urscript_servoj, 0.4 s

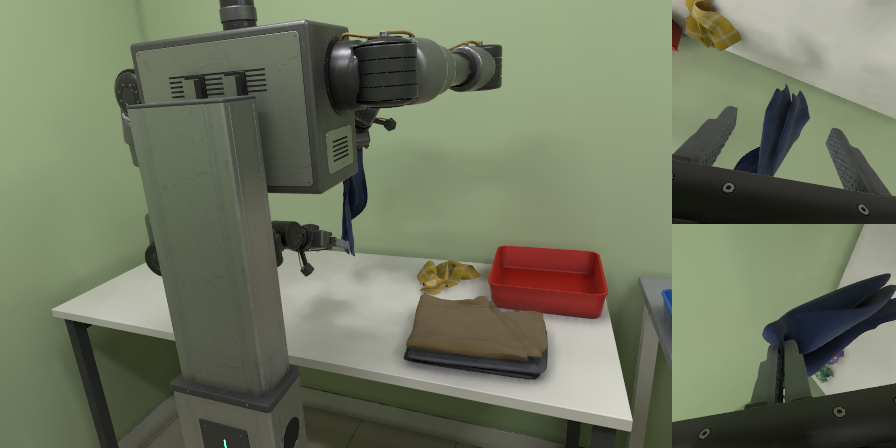R joints 89 21 -90 122 -59 -53 53, 561 -2 452, 72 45 -53, -45 -28 -85, 4. L joints 4 13 -75 109 66 -36 -172, 418 34 179, 87 -19 -46, 12 98 -19, 90. Torso joints 932. Base. Camera -715 -499 636, 87 39 -30, 39 -92 -8
servoj([1.5538, 0.3689, -1.5776, 2.1308, -1.0315, -0.9309, 0.9229]) # right
rq_move(246) # right
servoj([0.0649, 0.2183, -1.3107, 1.8953, 1.1471, -0.6357, -3.0060]) # left
rq_move(46) # left
set_torso([0.932])
set_base([0.000, 0.000, 0.0000])

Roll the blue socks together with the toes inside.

servoj([1.5493, 0.3678, -1.5760, 2.1212, -1.0216, -0.9294, 0.9094]) # right
rq_move(251) # right
servoj([0.0664, 0.2212, -1.3094, 1.8928, 1.1412, -0.6362, -2.9974]) # left
set_base([0.000, 0.000, 0.0001])
